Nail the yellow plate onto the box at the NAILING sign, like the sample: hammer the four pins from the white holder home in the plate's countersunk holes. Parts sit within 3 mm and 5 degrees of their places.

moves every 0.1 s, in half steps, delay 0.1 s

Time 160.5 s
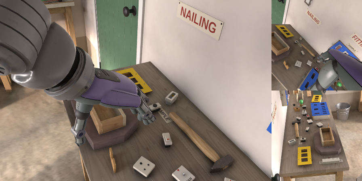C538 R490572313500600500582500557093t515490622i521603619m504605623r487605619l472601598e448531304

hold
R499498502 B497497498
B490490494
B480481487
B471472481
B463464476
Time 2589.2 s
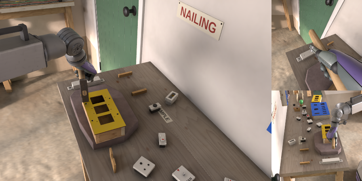C538 R446634422464593493555528579000t577585582i522533567m506528569r490529570l473532561e435574382

R497298493
R497400493
hold
hold
R499496497
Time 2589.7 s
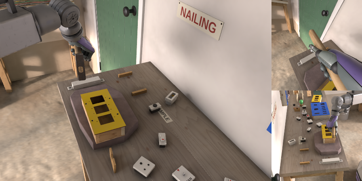C538 R447607421464593494556526579000t577585582i522533567m506528570r490529570l473531561e435555381

R499496497498498499500
hold
hold
R499494497
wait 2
R499496497501500498500
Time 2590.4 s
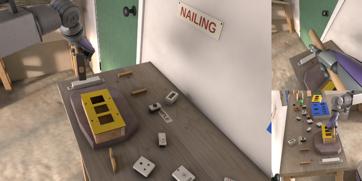C538 R447607421464593494555526579000t577585582i522533567m506528570r490529570l473531561e435555381

R500498500
R500498500502498497500
R502498501502498497500
hold
R499518497
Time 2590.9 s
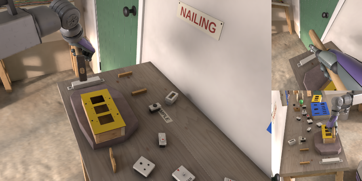C538 R447607422465594496554523581000t577585582i522533567m506528570r490529570l473531561e435556380

R499632497
R501718498
R501566498
R499346497499500497500
R497300493r499500495
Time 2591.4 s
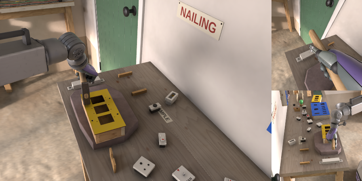C538 R447626422465594496554524581000t577585582i522533567m506529570r490529571l473531561e436577381

R497420493
R500620500l500500498
R502720501
R499572497
R501346496
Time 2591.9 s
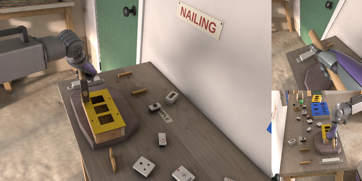C538 R447635422465594496554524581000t577585582i522533567m506528569r489529569l473531560e435575380

R497298493r500499495l500500498
R496422495498500499500
R500622500
R502720501l500500498
R502572497
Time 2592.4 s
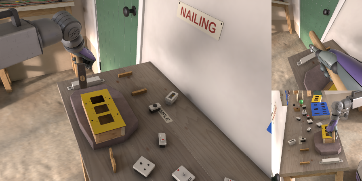C538 R447623422465594496554523581000t578585582i522533567m506528570r489529569l473530559e435563380

R501348496r500500495
R497300493
R496422495
R500622500l500500498
R503720499
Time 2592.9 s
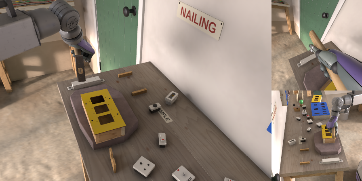C538 R447610422466594497554522581000t578585581i522533567m506529569r489529569l473530558e435557380

R502570497
R501342496
R497298493
R496404495
hold
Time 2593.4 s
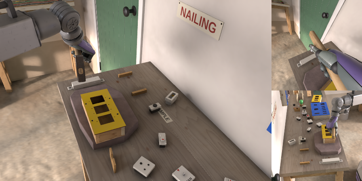C538 R447608422466594497554522581000t578585581i522533567m506529569r489529568l474530558e435558380

hold
hold
hold
hold
R499496497501498498500
R500496500505496496500
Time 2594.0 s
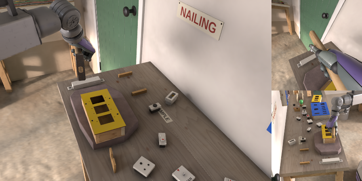C538 R447607422465594497554523581000t578585581i522533567m506529569r489529568l474530558e435556380

R500496500505496496500
R500496500505496496500
R501496498
R501518498
R501632498
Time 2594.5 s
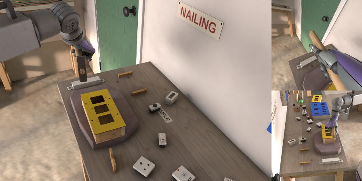C538 R447608423467594501552518584000t578585581i522533567m506529569r489529568l474530558e435558378

R501718498498500499500
R499568497r500500496l500500498
R501346496
R497300493r500500495
R497426493
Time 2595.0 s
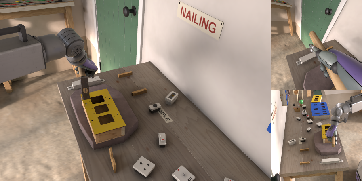C538 R447619423467594501552517584000t578585581i522533567m506529570r489530568l474530557e435567378

R500622500l500500498
R502720501
R501566498
R501344496
R497298493r500500495
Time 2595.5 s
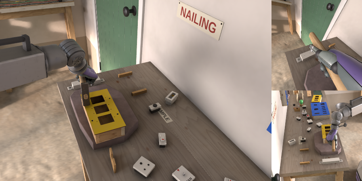C538 R447633423466594500552518584000t578585581i522533567m506529569r489530566l474529557e436578379

R497426493
R500622500l500500498
R502720501
R499572497
R501344496
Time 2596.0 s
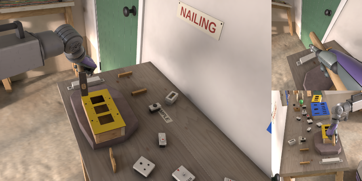C538 R447630423467594501552518584000t578585581i522533567m506529569r489530565l474529556e435577379

R497298493
R497424493
R502620501
R503720499
R499568497l500500498
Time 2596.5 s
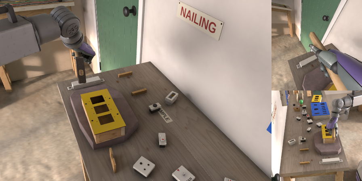C538 R447616423467595501552517584000t578585581i522533567m506528568r489530565l474529555e435565378

R501346496
R499296494
R497400493
R498482499
hold
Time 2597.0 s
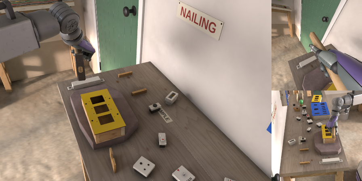C538 R447607422467595501552517584000t578586581i522533567m506528568r489530565l474529555e435558378

hold
hold
hold
R501496498501500498500
R502496501505498496500
R502496501508496496500
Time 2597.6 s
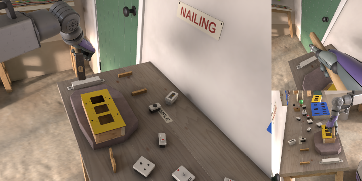C538 R447607423467594502552517584000t578586581i522533567m506528568r489530565l474529555e435558378

R502496501507496497500
R501496498504498498500
R499520497
R499634497
R500718500
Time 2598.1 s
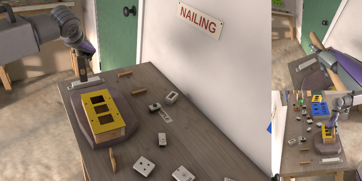C538 R448609424469595507550511586000t578586581i522533567m506528568r489530565l474529555e435560376

R499566497
R501346496
R497300493m500500494r500500496l500500498
R496428495
R500622500
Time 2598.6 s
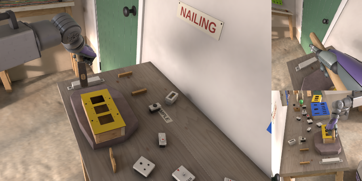C538 R448609423469595507551510586000t577586581i522533567m506529568r489529564l474528554e435561376

R503720499l500500498
R501566498
R501344496
R497300493r500500496l500500498
R497400493
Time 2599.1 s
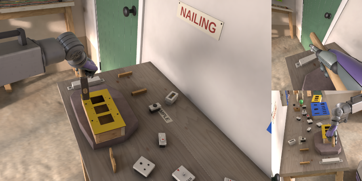C538 R448620424468595507550511586000t578586581i522533568m506529569r489529564l474528552e435569376

hold
Rl499500498
hold
hold
R499494497l500500498
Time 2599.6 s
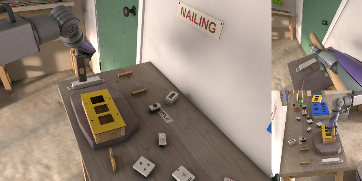C538 R448608424469595507550511586000t578586581i522533567m506528568r488529564l473527550e435559376

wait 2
Rl500501498
hold
R499498497
R501500498499498497500
R503500499
hold
R501570498
